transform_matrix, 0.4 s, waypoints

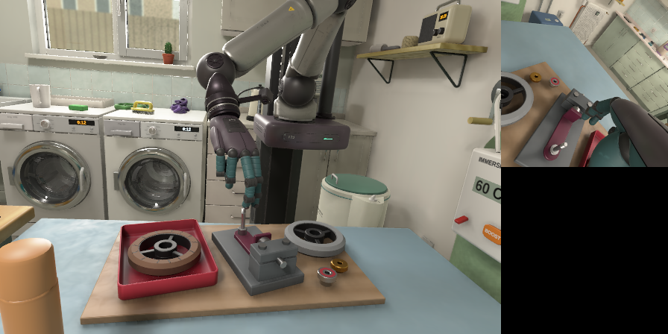R 540 -239 126, 1 0 -100, 96 29 1, 83, tips 15 -2 124, 23 96 126, 6 96 125, -10 40 66, -22 39 60. Camera 1079 -318 330, -95 17 -28, 16 99 7
matrix: -0.288 0.958 0.013 0.540 0.958 0.288 -0.003 -0.239 -0.007 0.012 -1.000 0.126; gripper: 0.083; thumb: 0.015 -0.002 0.124; index: 0.023 0.096 0.126; middle: 0.006 0.096 0.125; ring: -0.010 0.040 0.066; little: -0.022 0.039 0.060

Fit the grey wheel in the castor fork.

matrix: -0.621 0.784 0.007 0.520 0.784 0.621 0.007 -0.106 0.001 0.010 -1.000 0.110; middle: 0.006 0.095 0.125
